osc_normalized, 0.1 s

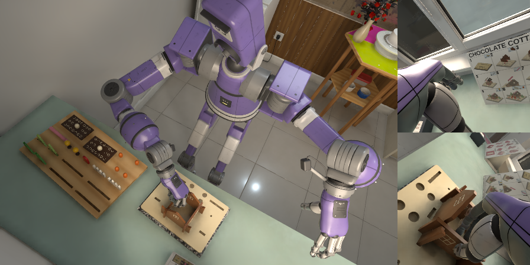R 474 21 81, 25 0 -97, 12 99 3, 13, tips 14 33 125, 24 61 125, 6 61 125, -10 40 64. L 463 399 397, 0 0 -100, -86 -50 0, 96, tips 15 12 123, 21 -106 124, 4 -106 125, -13 -107 122. Base. Camera 802 145 1057, -55 -16 -82, -47 87 14

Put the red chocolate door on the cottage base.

[0.000, -0.001, 0.039, 0.000, 0.000, 0.000, 0.73, 0.000, 0.000, 0.000, 0.000, 0.000, 0.000, 0.000, 0.000, 0.000, 0.000, 0.000, 0.000, 0.000, 0.000, 0.000, 0.000, 0.000, 0.000, -1.00, 0.000, 0.000, 0.000, 0.000, 0.000, 0.000, 0.000, 0.000, 0.000, 0.000, 0.000, 0.000, 0.000, 0.000, 0.000]
